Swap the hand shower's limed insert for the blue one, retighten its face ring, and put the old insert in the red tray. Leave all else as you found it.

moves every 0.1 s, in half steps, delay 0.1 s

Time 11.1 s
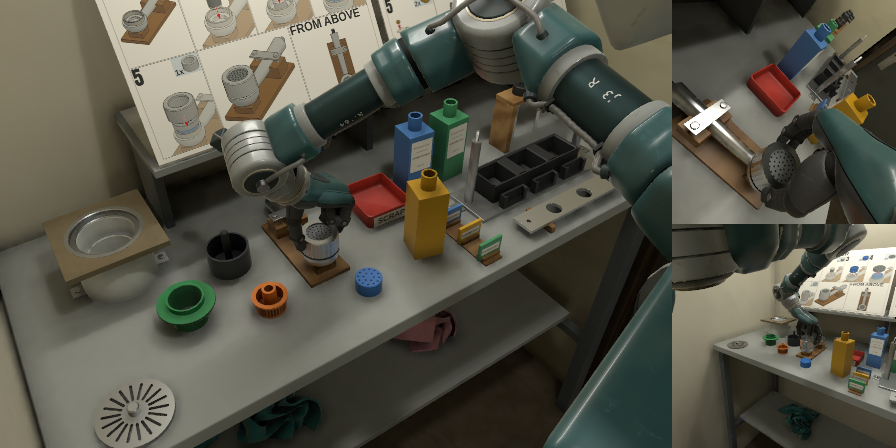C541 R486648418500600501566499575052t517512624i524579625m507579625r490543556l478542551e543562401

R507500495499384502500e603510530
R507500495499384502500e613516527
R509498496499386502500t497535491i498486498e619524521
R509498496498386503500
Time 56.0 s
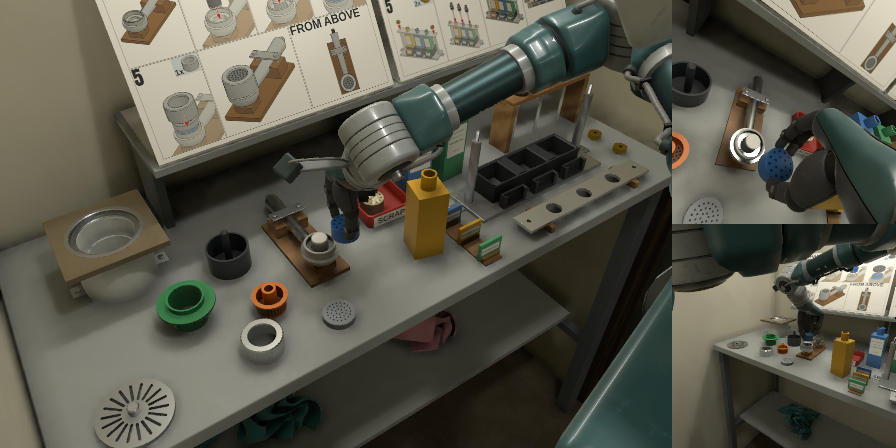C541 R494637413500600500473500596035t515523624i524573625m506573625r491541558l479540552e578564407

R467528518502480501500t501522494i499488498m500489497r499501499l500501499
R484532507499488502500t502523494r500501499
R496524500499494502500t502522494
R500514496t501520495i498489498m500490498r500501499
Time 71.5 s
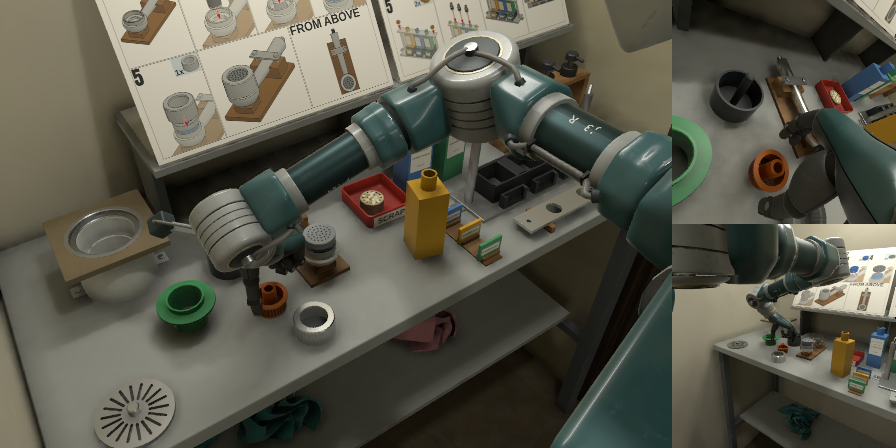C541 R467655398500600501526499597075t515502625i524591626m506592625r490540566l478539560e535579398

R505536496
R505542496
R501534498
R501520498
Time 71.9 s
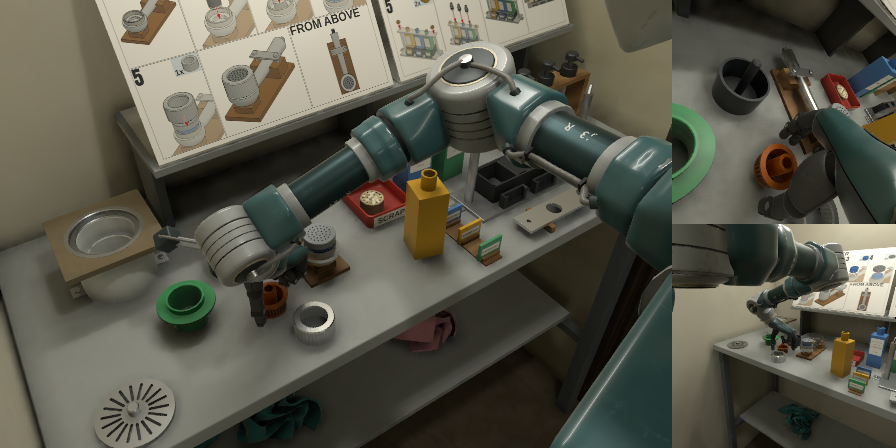C541 R467661398500600501526499597075t515502625i524591626m506592625r490540566l478539560e534583398

hold
hold
hold
R499476497
R500454496
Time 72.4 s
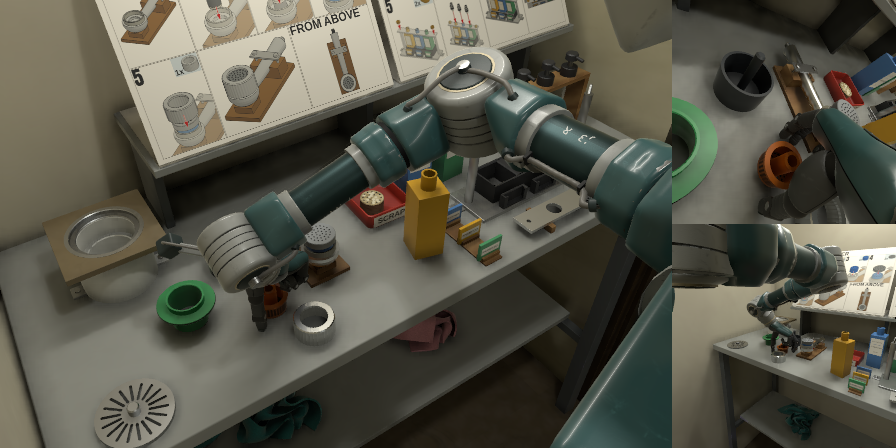C541 R467663398500600501526499597075t515502625i524591626m506592625r490540566l478539560e534584398

R507438492500494500500
R518440485500488500500
R540452470500474500500
R562472454500462500500
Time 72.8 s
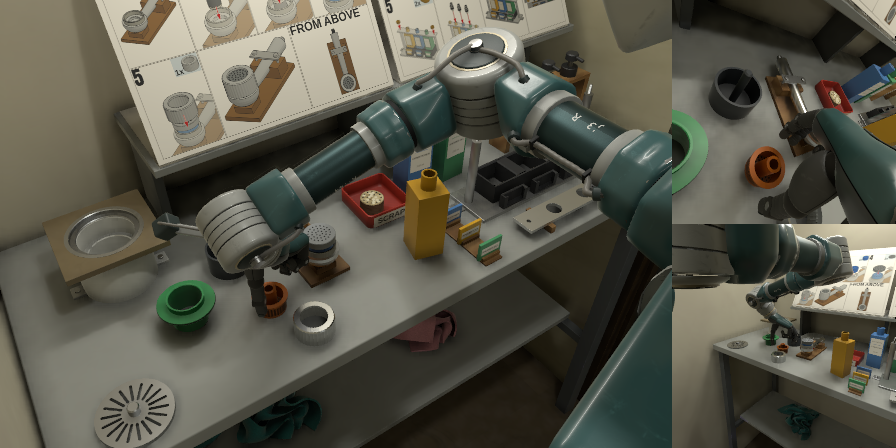C541 R469653397500600501522499598075t515502625i524591626m506592625r490540566l478539560e537578399

R569492449500460500500
R560504453500466500500
R538516469501478498500
R519522483501488498500
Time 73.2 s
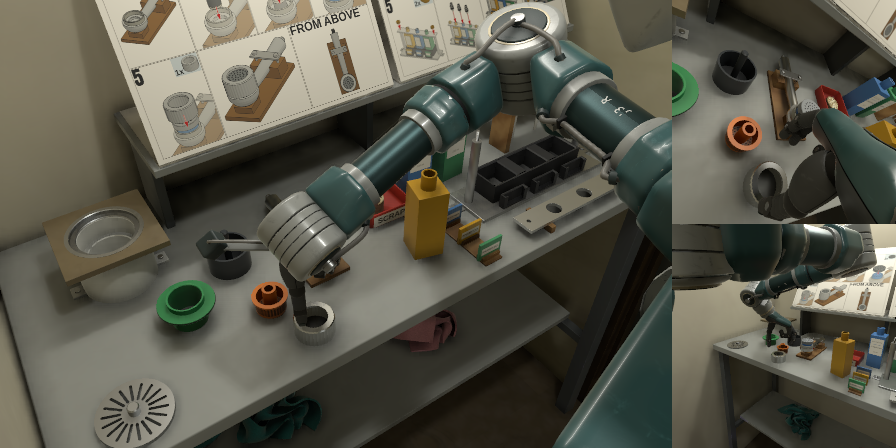C541 R481650388499600501497499600075t515502625i524591626m506592625r490540566l478539560e548574404

R507518492
R502508497498498499500
hold
hold
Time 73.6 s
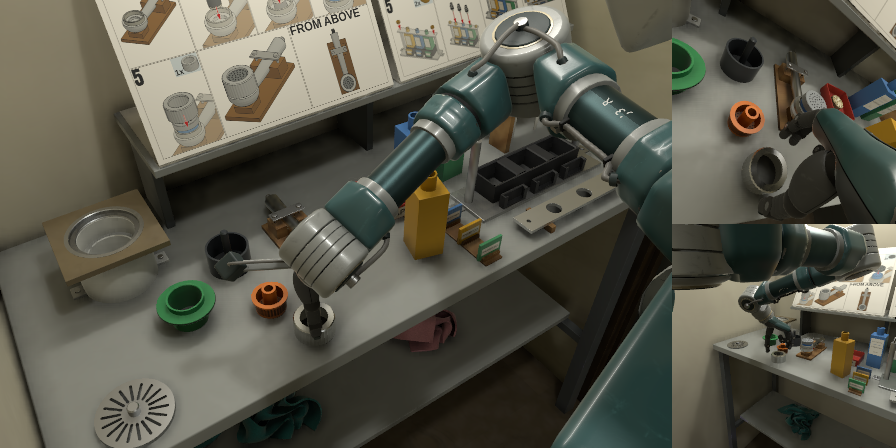C541 R484653386500600501491499600075t515502625i524591626m506592625r490540566l478539560e550575405

hold
R499516497
R498534499
R499542497
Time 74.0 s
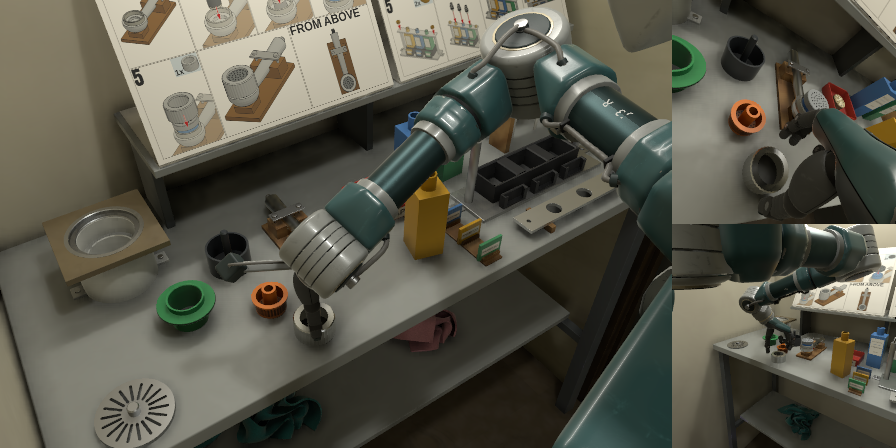C541 R484655386500600500491500600075t515502625i524591626m506592625r490540566l478539560e550576405

R499534497
R499520497
hold
hold
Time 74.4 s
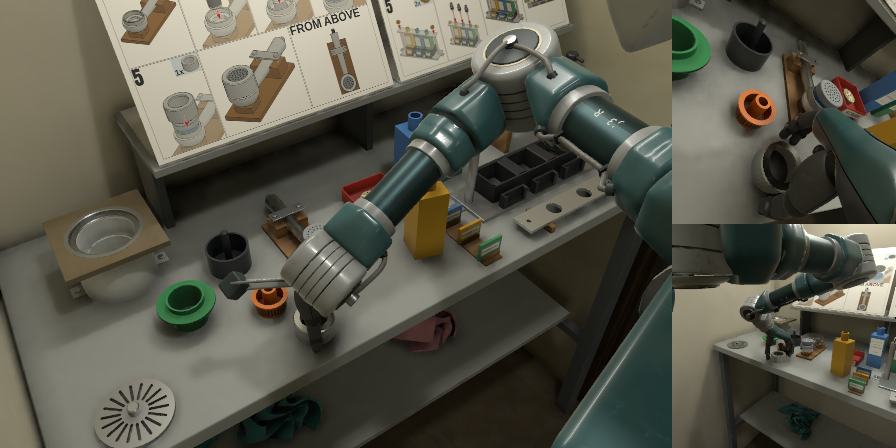C541 R483661386500600500491500600075t515502625i524591626m506592625r490540566l478539560e548580404

hold
Rt500505500i500495500m500494500
Rt500510500i500490500m500489500
Rt500511500i500489500m500488500
Rt500509500i500496500m500495500
Rt500499500
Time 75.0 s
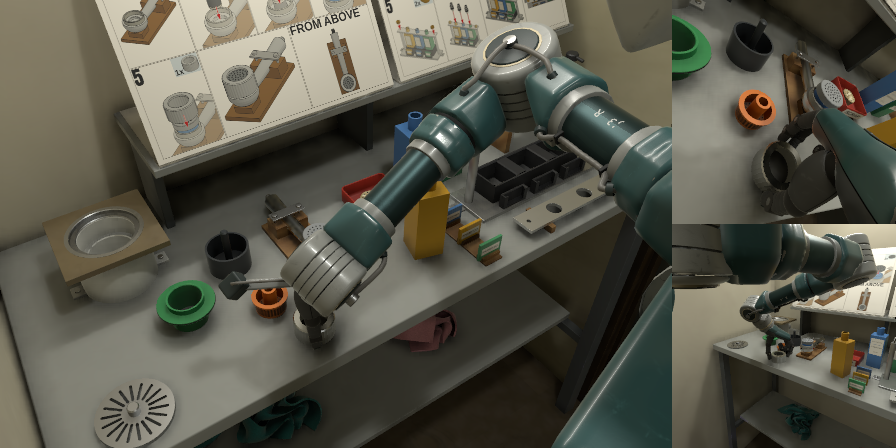C541 R483661386500600500491500600057t515510625i524582626m506582625r490540566l478539560e548580404

Rt500512499i499494499m500494498r500500499l501501499
Rt501526496i499486499m500486497r500500497l501500497
Rt503537491i498482497m500482495l501500497
R501486498502498501500r500500497l501500497
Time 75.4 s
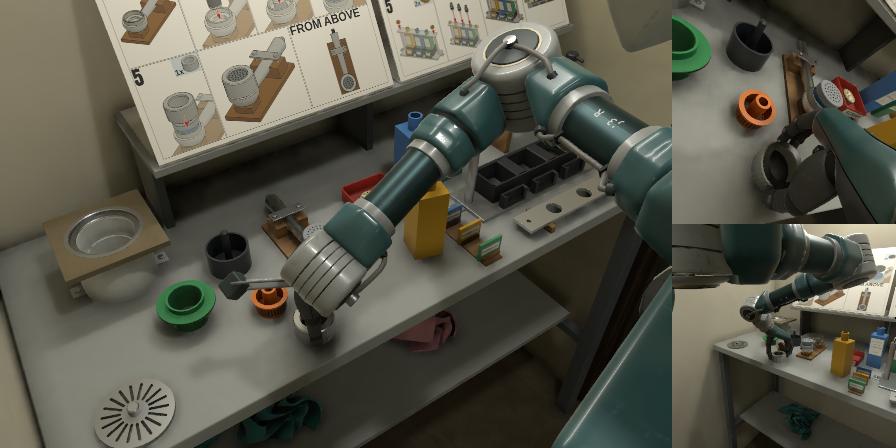C541 R483661386500600500491500600053t515512625i524580625m506580625r490540564l479539558e548580404

R501464498502492501500t503536491i498481497m500481495r500500497l501500497
R502436505500476500500t502533493i499482497m500482496
R502414522500454500500t501528495i499485498m500485497r500500497l500500498
R503414540499436502500t501522497i499488499m500488498l500500498
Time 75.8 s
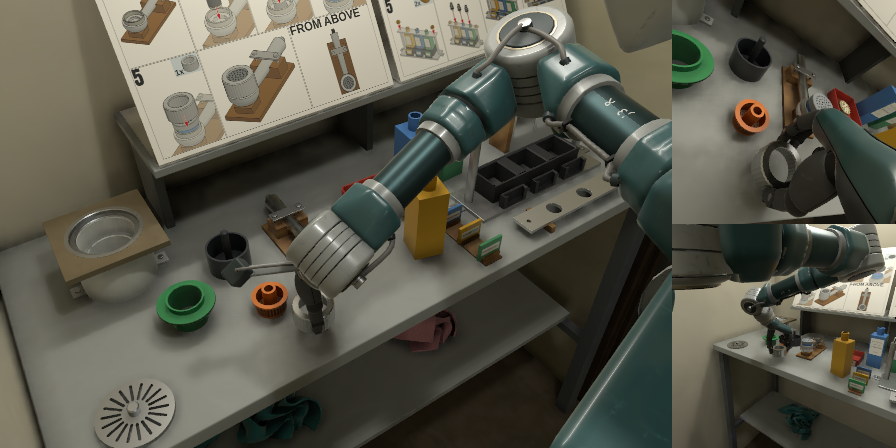C541 R483653387500600501480499598053t515512625i524580625m506580625r490540561l479539554e551576405

R505428558499426502500t501516498i499491499m500491498r500501497l500501498e625450515
R506450572499424502500t500512499i499493500m500493499e622472506
R504468583499424502500t500510499i499495499m500494499r500501498l500501499e616486501
R505484585499428502500t501514498i499493499m500493498r500501499l500501499e591498496
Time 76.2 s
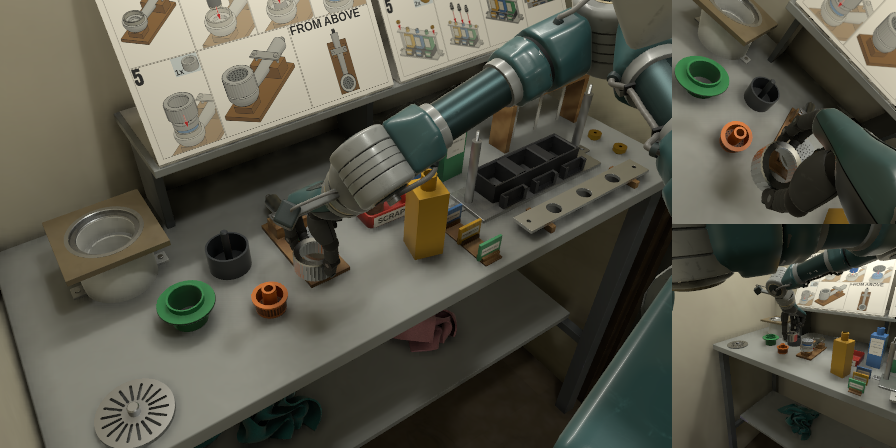C541 R485640400500600500435500576054t515511625i524580626m506580625r490541558l479540552e573566408

R506494584499438502500t501521497i499490499m500489498
R503504568501454503500t502528495i499487498m500487497r499501499l500501499
R502516545501472503500t502529495i499486498m500486497r499501499
R501518519501486503500t502528495i499487498r500501499
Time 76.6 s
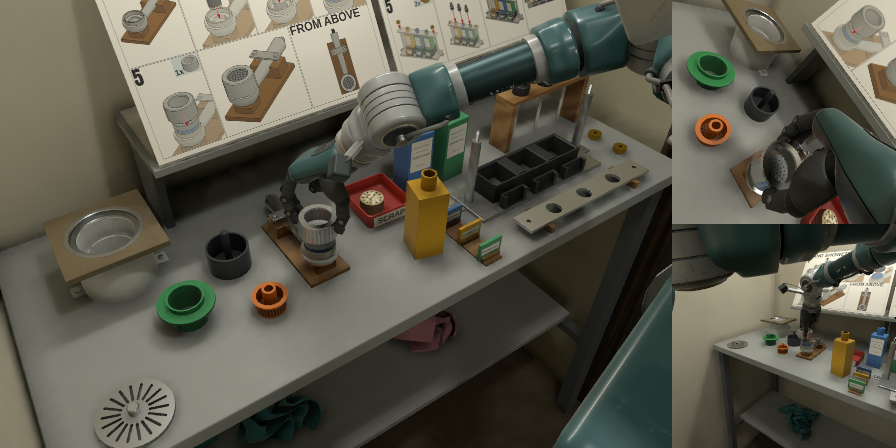C541 R486639416500600500411500545053t515512624i524580625m506579625r490542557l478541551e587566407

R502512505t502526496m500487497r500501499
Rt501524496i499489498m500488497
Rt501523497i499489499m499489498
Rt501522497i499490499
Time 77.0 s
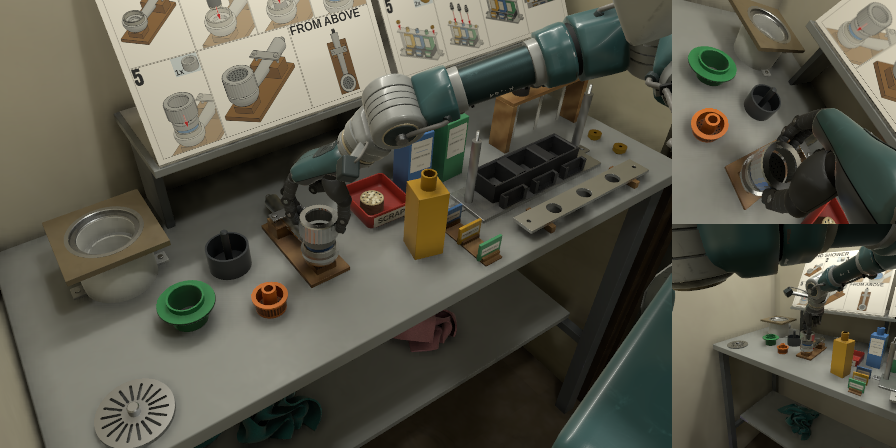C541 R486641418499600500409499542053t515511624i524579625m506579625r490543556l478541551e588567407

Rt501521497m500490498
Ri499490499
R499500497t501520498i499491499
R499506497
R498514499
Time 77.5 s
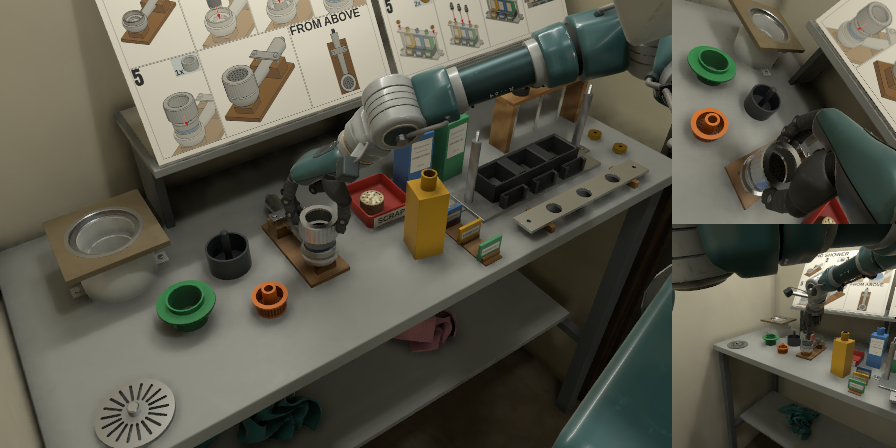C541 R486642418499600500409499542053t515511624i524580625m506579625r490543556l478541551e588567407

R498520499t502521497i499490499
R498522499t502522497
R501522498
R502520497
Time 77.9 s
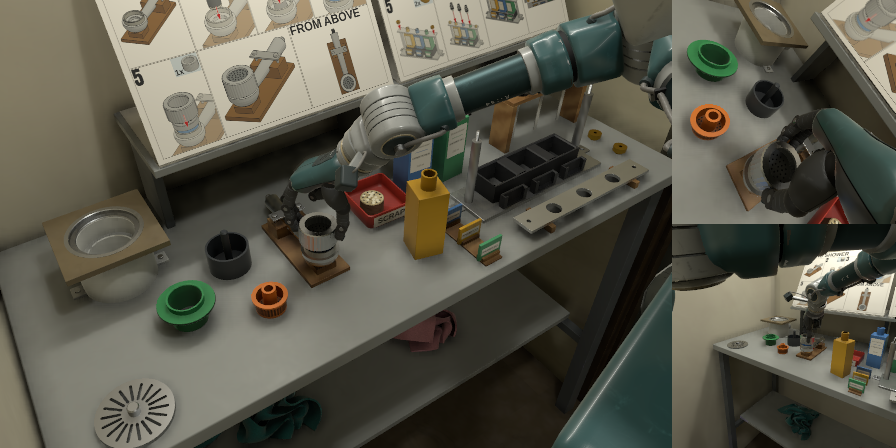C541 R485646418499600500409499542053t516511625i524580625m506579625r490543556l478541551e587569407

R502512497
hold
R499502497
hold
hold
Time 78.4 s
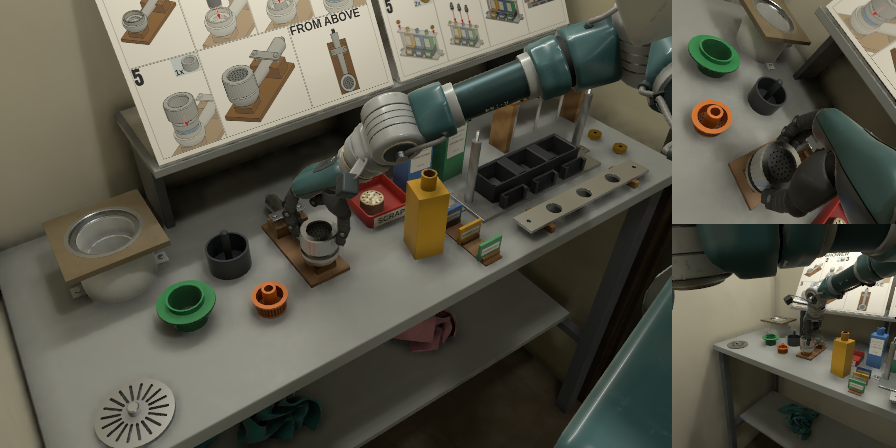C541 R486648418499600500409499542053t516511625i524579625m506579625r490543556l478541551e586570408

R499502497501522498500
R499502497501548498500
R499502497501576498500e466506504
R501504498500594500500
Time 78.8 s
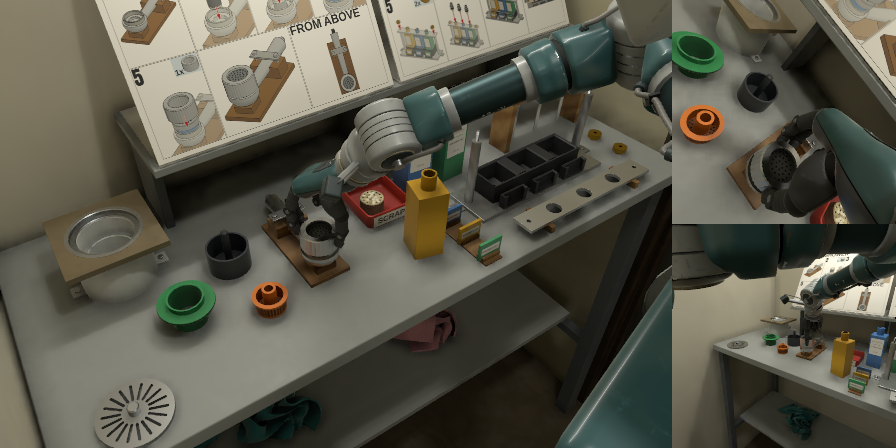C541 R486648418499600500420499560053t516511625i524579625m506579625r490543556l478541551e585570408

R501504498501604498500
R499502497501608498500
R499502497501610498500e403504494
R499502497501610498500
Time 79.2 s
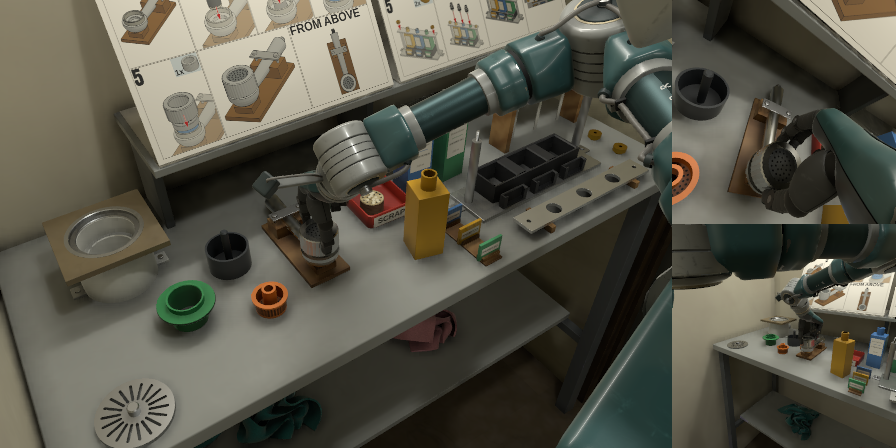C541 R486648418499600500479500598053t515511625i524579625m506579625r490543556l478541551e572572408

R498502499502610497500
R498502499500610496500
R498502499499610497500
R499504497499610497500t505521497i499491499
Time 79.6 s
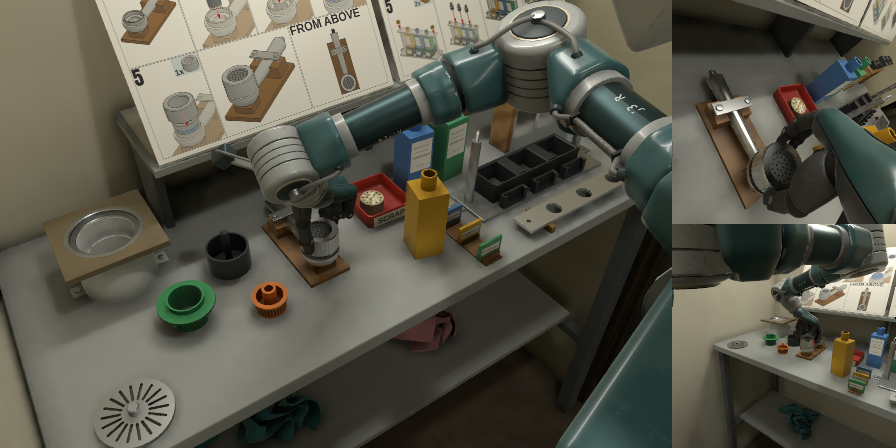C541 R486648418500600501552500586053t513511624i524579625m506579625r490543556l478541551e553574406

R499504497501610498500
R498502499501610498500
R498502499501610498500t506521498m499489498
R498502499500610500500
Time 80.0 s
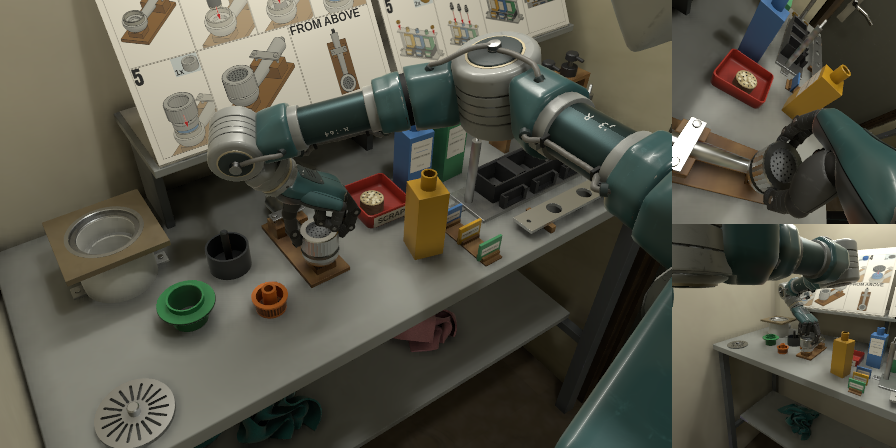C541 R486648418501600500596499527053t513511624i524579625m506580625r490543556l478541551e541581401

R497502498500610500500t507521497e457482478
R497502501500610500500e462464481
R496500503503612499500t504521497i499488498m500488497
R499500502500610500500
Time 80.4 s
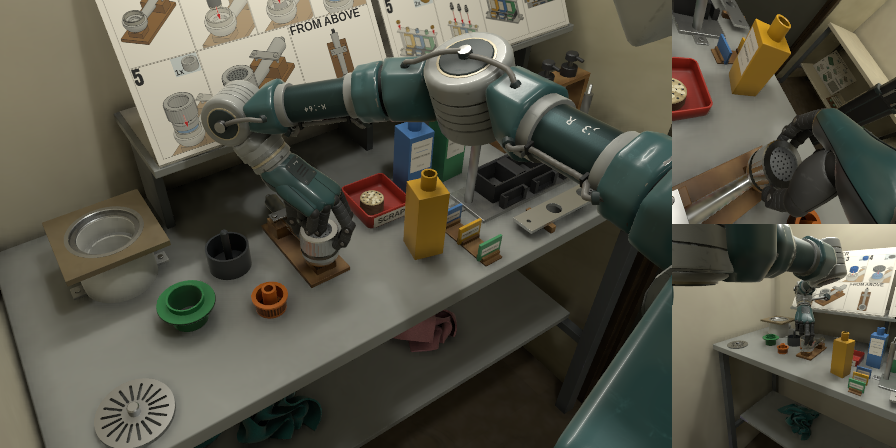C541 R486648417501600500588499453053t516513624i524582626m505581626r490543556l478541551e533579397

R499500502500610500500t502520497i498485498m501485496
R499500502500610500500t501521497
R500500500500610500500i498484498
R500500500500610500500
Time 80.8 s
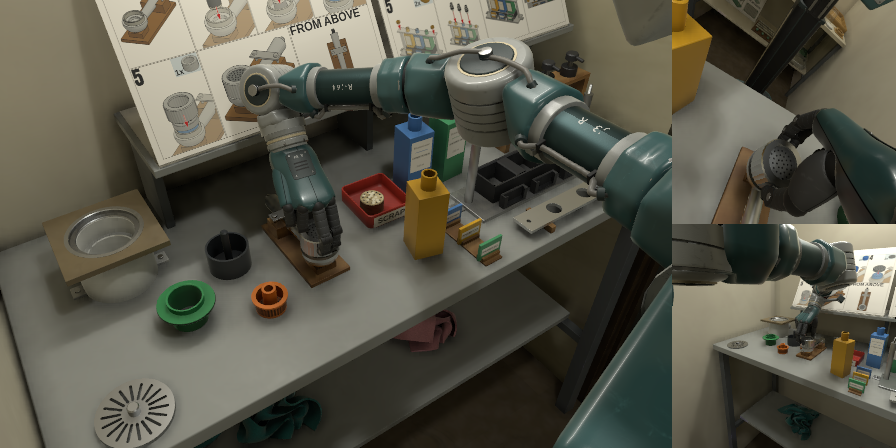C541 R485648417501600500532499405053t517514624i524582625m506581625r490543556l478541551e539582400

R500498500500612500500
R500498500500610500500
R500498500499596502500t499522496i499485498
R500498500499576502500
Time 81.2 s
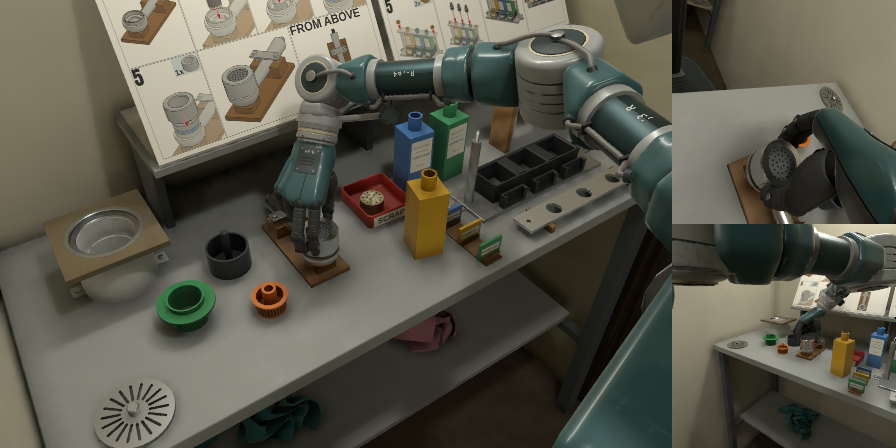C541 R485649418501600500459500409053t518513624i524581625m506580625r490543556l478541551e560582407

R500498500499546502500
R500498500499520502500
hold
Ri498487498m499487497
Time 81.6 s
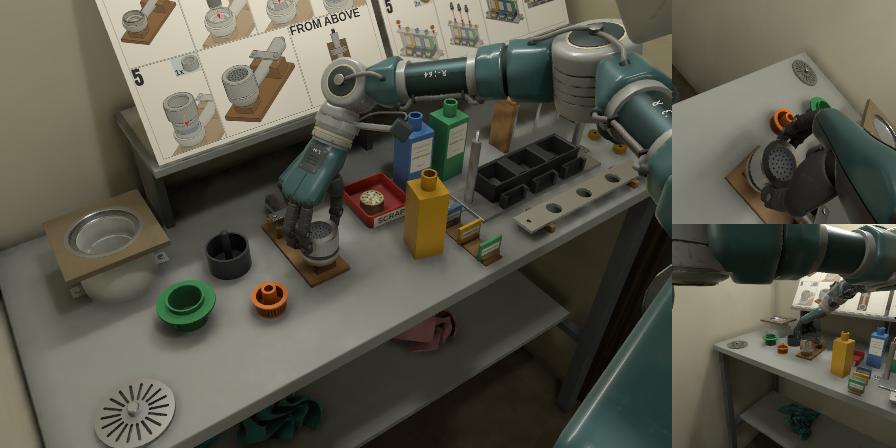C541 R486649418500600499436499424053t517513624i525581625m506580625r490543556l478541551e571581409

Rt499521497
Rt499512499i499493500m500493499
R498498499500498500500t500501500i500499500m501499500
R498498499500494500500t500499500i500501500m501501500
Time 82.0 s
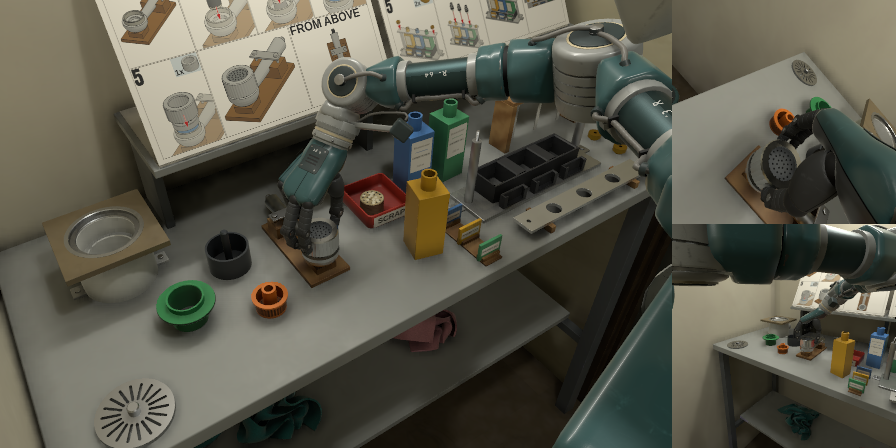C541 R486649418500600499435499424054t517512624i524581625m506580625r490543556l478541551e571581409

R498498499502490501500t500499500i500501500m500501500
R501498498502478501500t499498500i500502500m500502500
R502498497500458500500t500498500i500502500m500502500
R500498496500434500500t499495500i500504500m500505500r500498502l500499501
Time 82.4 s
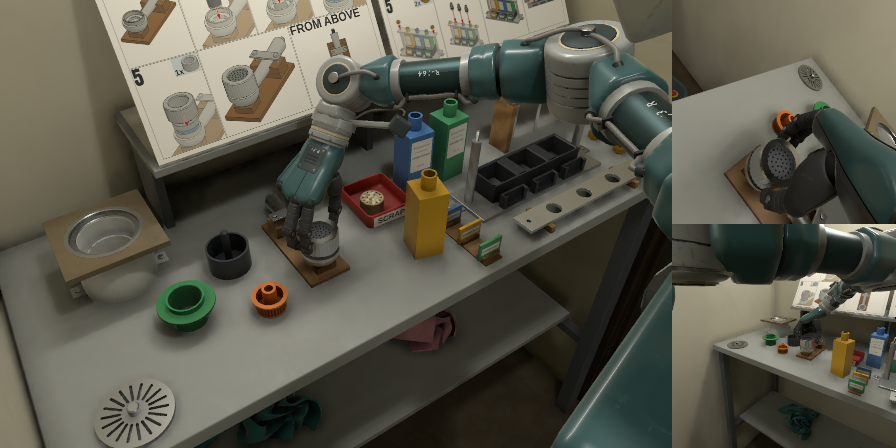C541 R485648418500600500442500419058t517510624i525584626m506582626r490543556l478541551e569581408

R497500496500410500500t499497500i499504500m500505500r500498506l500498505
R499500497502392501500t498498500i499502500m500503500r500500505l500499504
R500500496500384500500i499499500r500500503l501498504
R501498494500384500500i500499500m500499500r500500502l501499504
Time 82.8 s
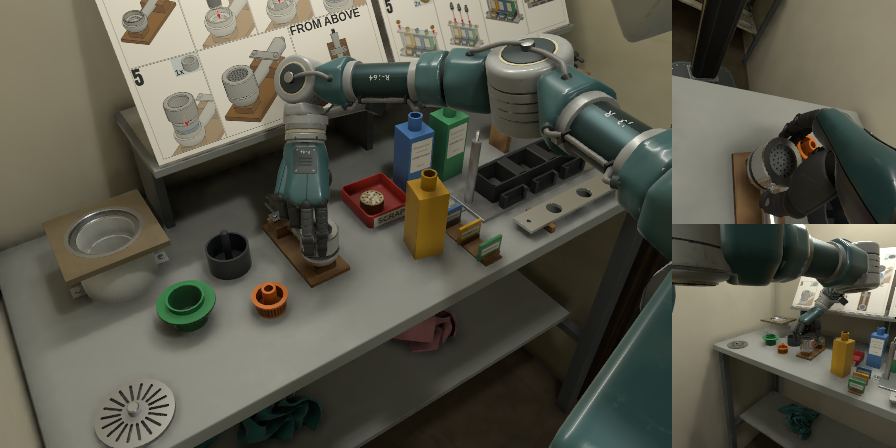C541 R485649418500600499506499400066t516507624i524588626m507588626r490541561l478540555e552583405

R501498494500384500500r500500502l501500504
R503498495503384499500r500500502
R502498497503384499500r500500502e457478478
R502498497503382499500r500500502l500500501
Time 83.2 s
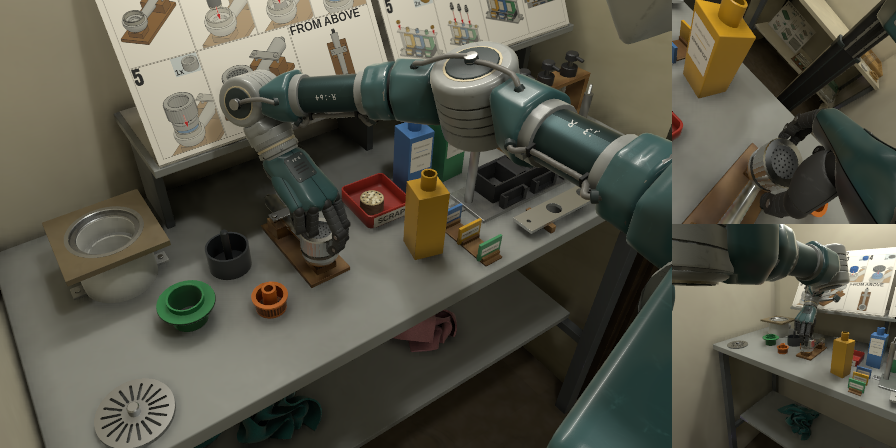C541 R485649418500600499576499435066t515506624i524587626m506587626r490541563l479539559e535583398

R502498497502382501500
R503498495500384500500r500499501
R502498497500386500500r500499501
R500500496502386501500e532456513
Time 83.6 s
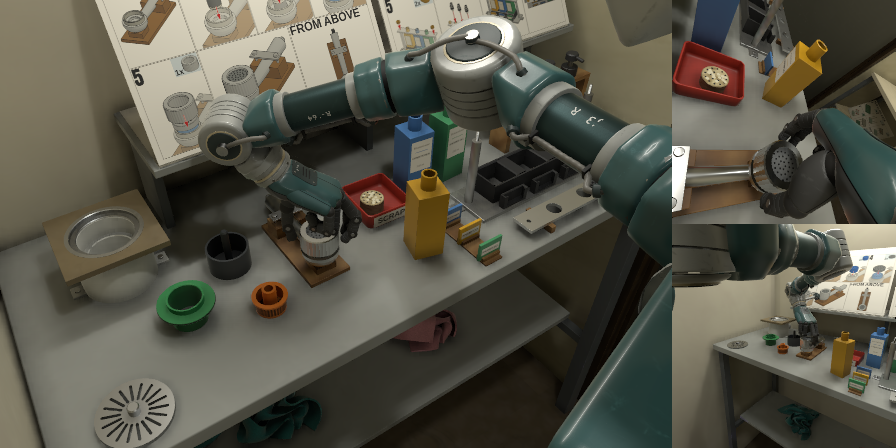C541 R486648418501600500599499512066t515506624i524587626m506587626r490541565l479539560e535575398

R500500496502386501500
R502498497500384500500
R502498497500384500500
R502498497499386502500
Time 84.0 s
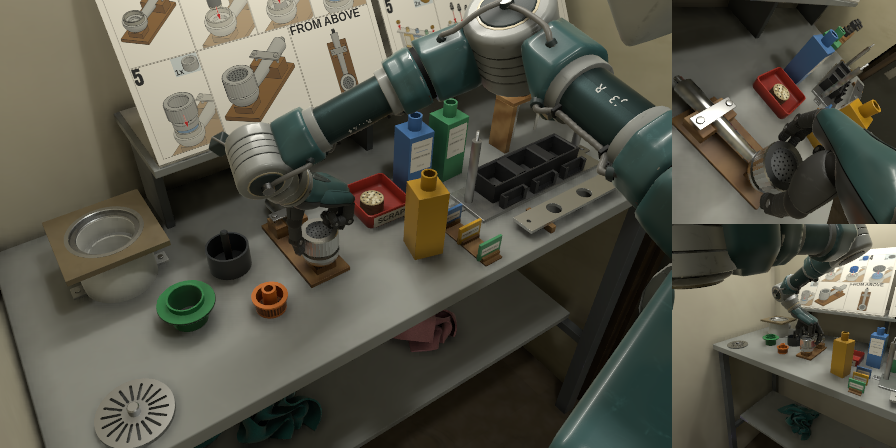C541 R485648418501600501560499580066t515506624i524587626m506587626r490540566l479539560e544567402

R500498496499386502500
R500498496499386502500e602502522
R500498496501386503500
R501500498500386504500e616526514
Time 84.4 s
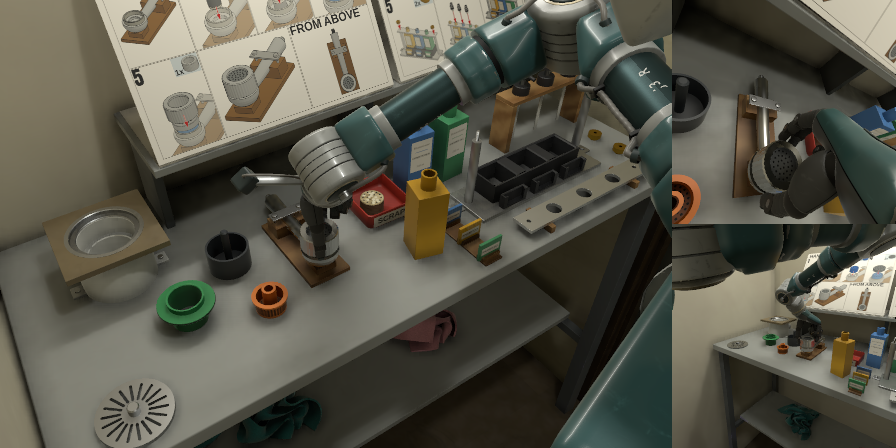C541 R485648417500600500483500599066t515506624i524587626m506587626r490540566l479539560e561563406

R501498498498384503500
R500498500499392502500e589520501
R498496499501410503500e560520499
R497498501500438504500
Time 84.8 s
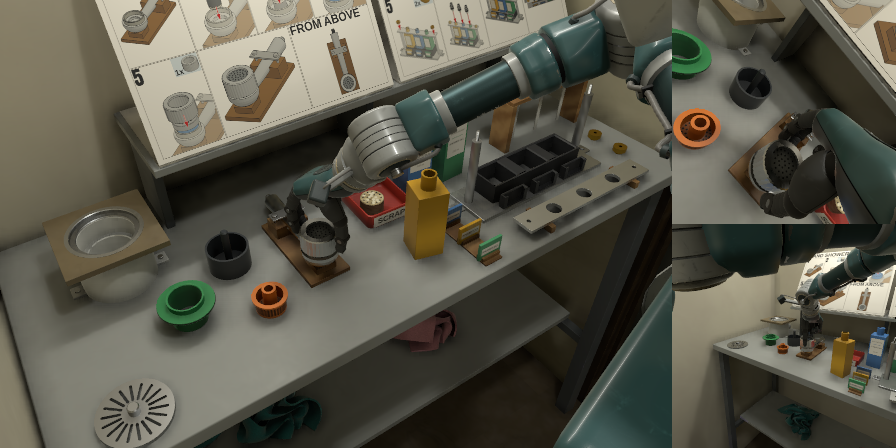C541 R486648417500600500424500565066t515506624i524587626m506587626r490540566l479539560e581566408

R499498502498470503500
R500498500499492502500
hold
hold
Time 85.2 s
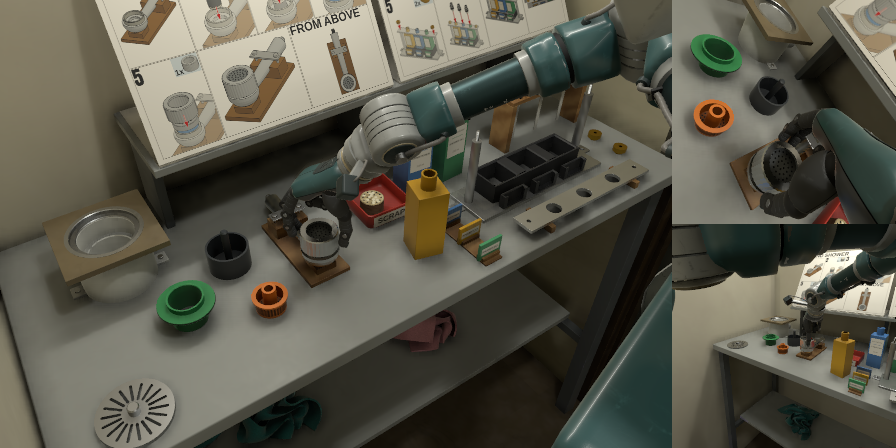C541 R486648417499600500409499541066t515506624i524587626m506587626r490540566l479539560e585568408

Rt500502500i500498500m500498500
R501498498500502500500t500505500i500495500m500495500
R501498498500504500500m500495500
R499498497500508500500t500505500i500495500m500495500
R499500497500528500500t499500500i500499500m500499500
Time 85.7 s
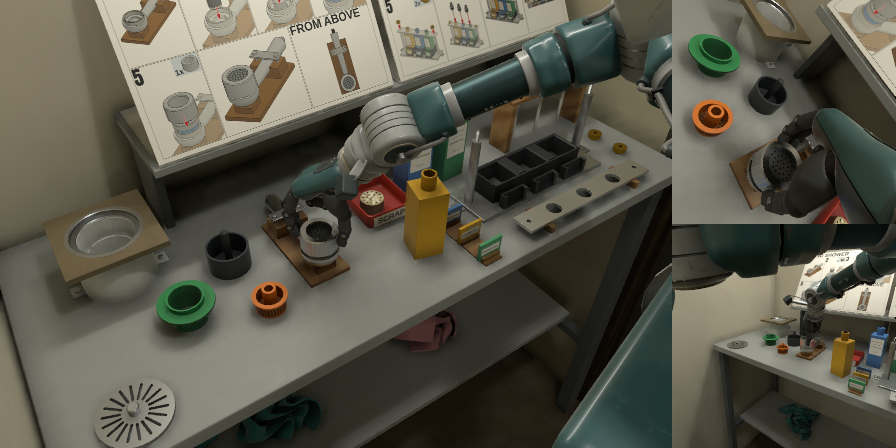C541 R486648418499600500410499543058t515510624i524583626m506582626r490540566l479539560e585568408

R500500496501552498500t501513499i499494500m500494499r500500499l500500499
R500500496501582498500t503528496i499488499m499487497r500500497l500500497
R499500497501604498500t504537491i498482497m499482495l501500497e434508504
R499500497501616498500r500500497
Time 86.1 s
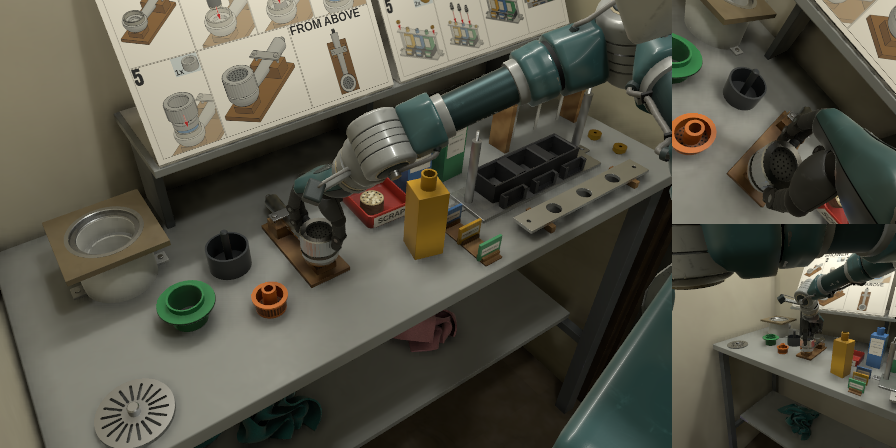C541 R486648417499600500435499576053t514513624i524581626m506581625r490540564l478539558e582570408

R499500497502618497500i498481496m500481495r500500497l501501498
R499500497502618497500t503531493i499483497m500483496l501500498e396510490
R501500498501618498500t503526495i499486498m500486497r500500497l500500498
R499500497499618497500t503521497i499490499m500490498l500500498
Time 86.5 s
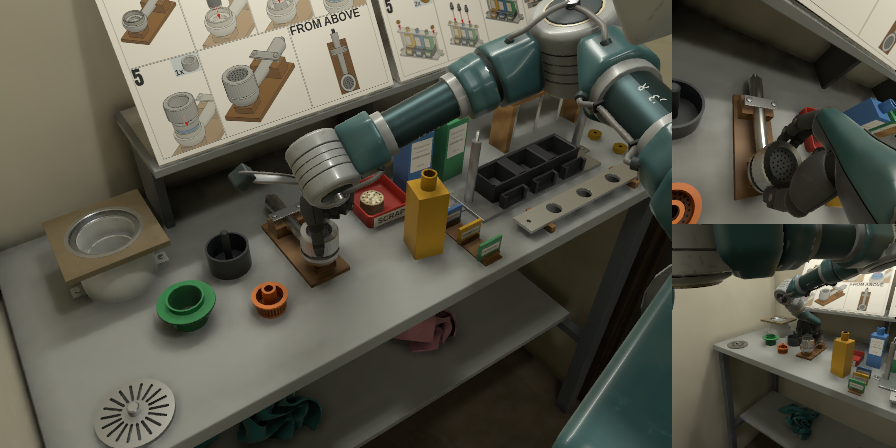C541 R485648417499600501511499599052t514513624i524580625m506580625r490540561l479540555e563571408

R499500497499618497500t503516498i499493499m500492498r500501497l500500498
R499500497500618496500t503512499i499495500m500494499l500501498
R499500497499618497500t503510499i499495500m501495499l500501498
R499500497499618497500t503512499i499494500m500494499r499501499
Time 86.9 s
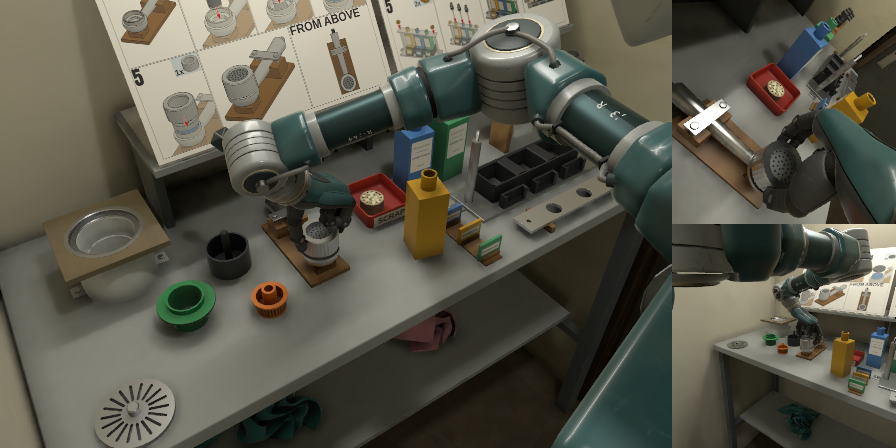C541 R486648417500600501580499560054t514512624i524580625m506580625r490541558l479540552e546577403

R499500497499618497500t503518498i499490499m500490498l500501499
R499500497499618497500t504525496i499486498m500486497r500502499e444482473
R499498497500618500500t504526496
R498496499502618501500t502526495i498487498e475488488
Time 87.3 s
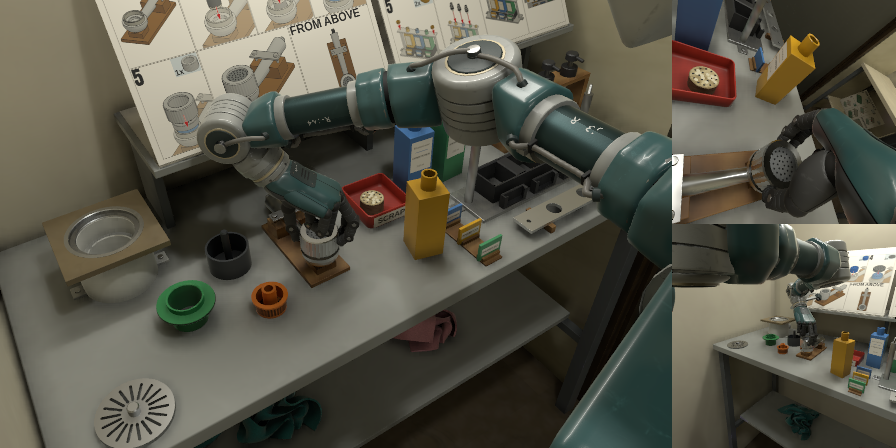C541 R486648417502600500598499483053t515513624i524580625m506580625r490542556l478541551e535581398

R498498499499618502500t503523496
R498498499500618500500t502522496i498487498m500488497
R500498500500618500500t502520497i498487498
R500496500498618499500t501519497m500489497
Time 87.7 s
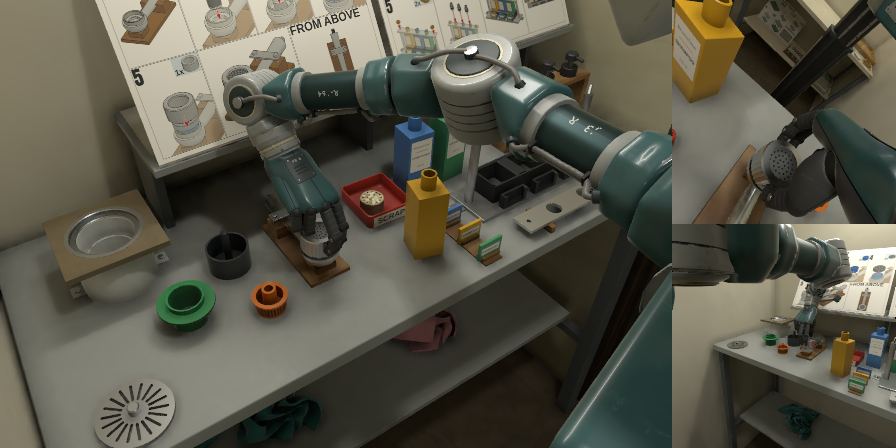C541 R486649417501600500555500416053t516513624i524581625m506581626r490543556l478541551e536580399

R501496498499618502500i498488498
R499496497499618502500i498488499
R499496497499614502500m500489498
R499494497499600502500t501520497i499488499
